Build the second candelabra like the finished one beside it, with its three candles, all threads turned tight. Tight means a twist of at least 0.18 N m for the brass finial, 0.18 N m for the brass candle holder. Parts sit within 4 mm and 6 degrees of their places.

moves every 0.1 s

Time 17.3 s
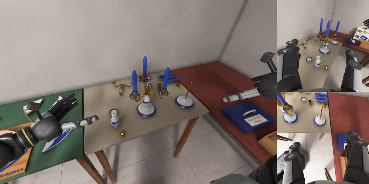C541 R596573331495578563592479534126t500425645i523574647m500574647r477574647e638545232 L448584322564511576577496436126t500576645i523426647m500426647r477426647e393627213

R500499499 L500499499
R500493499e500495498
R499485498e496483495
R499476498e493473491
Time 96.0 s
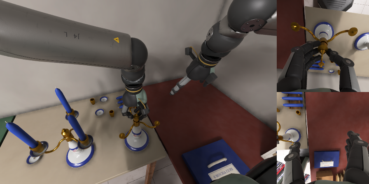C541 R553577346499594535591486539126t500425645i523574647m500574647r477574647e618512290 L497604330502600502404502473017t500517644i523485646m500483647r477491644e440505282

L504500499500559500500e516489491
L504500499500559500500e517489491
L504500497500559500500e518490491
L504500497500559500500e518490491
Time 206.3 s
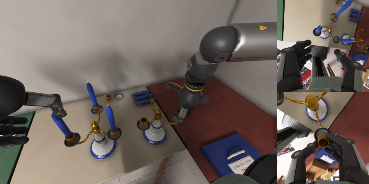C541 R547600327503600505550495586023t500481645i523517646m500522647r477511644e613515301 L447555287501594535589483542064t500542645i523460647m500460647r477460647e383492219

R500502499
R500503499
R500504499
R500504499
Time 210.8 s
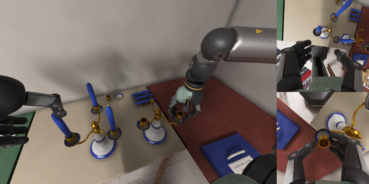C541 R546602330497600501404497527039t500471645i523527646m500528647r477526646e617523303 L447555287501594535589483542064t500542645i523460647m500460647r477460647e383492219

R496498500501444499500m500499500
R497499500501445499500e493493504
R497499499501445499500r500501500
R496499498501445499500
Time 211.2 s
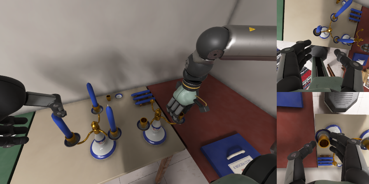C541 R545602330499600500415499448038t500471645i523527646m500527647r477527646e614521304 L447555287501594535589483542064t500542645i523460647m500460647r477460647e383492219

R497499497501445499500e493493502
R497499497502446499500
R498499496502445500500
R498499496501445500500e498496500
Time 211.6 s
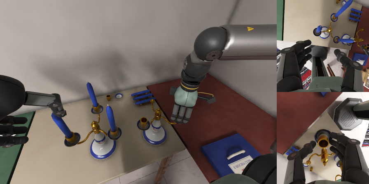C541 R544602329500600501481501402038t500471645i523527646m500527647r477527646e612519305 L447555287501594535589483542064t500542645i523460647m500460647r477460647e384492219

R499499496500444500500e498494499
R499499496500444500500e498496500
R500500496501444500500e500499499
R501499496501446500500e500499499
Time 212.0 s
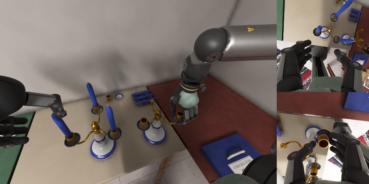C541 R544602328500600501559500419038t500471645i523527646m500527647r477527646e612517304 L447555287501594535589483542064t500542645i523460647m500460647r477460647e384492219

R501499496500445500500e501500499
R502499496500444500500e501500499
R502499497501446500500e502500498
R502499498501445500500
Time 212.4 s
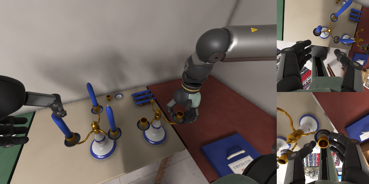C541 R545602327500600501599500489038t500471645i523527646m500527647r477527646e613517304 L447555287501594535589483542064t500542645i523460647m500460647r477460647e383492219

R503500498500444500500e502500498
R503499498500444500500
R502499499501444500500
R502499500501446500500t500502500i500499500m500498500r500499500e501499499
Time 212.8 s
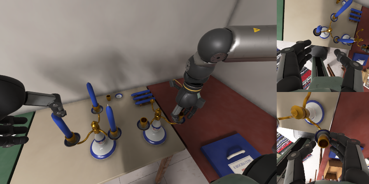C541 R546602327500600501575499567038t500471645i523527646m500527647r477527646e614518303 L447555287501594535589483542064t500542645i523460647m500460647r477460647e384492219

R503499501500445500500t500505500i500495500m500495500r500495500
R502499500500449500500t500509500i500492500m500491500r500492500e501499499
R501500500500467500500t500511500i500489500m500489500r500489500
R500499499500488500500t500511500i500488500m500495500r500489500
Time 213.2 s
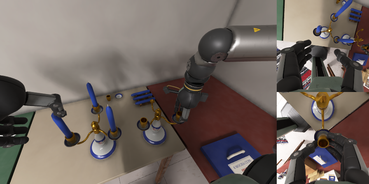C541 R547602328500600500525500597025t500479645i523519647m500521647r477519647e614518302 L447555287501594535589483542064t500542645i523460647m500460647r477460647e383492219

Rt500501499i500501500m500499499r500501500
Rt500505497i500501499m500495498r500501499
R499500499500504500500t500510494i500498497m500491496r500500498
R498499498500523500500t500510495i500497498m500491497
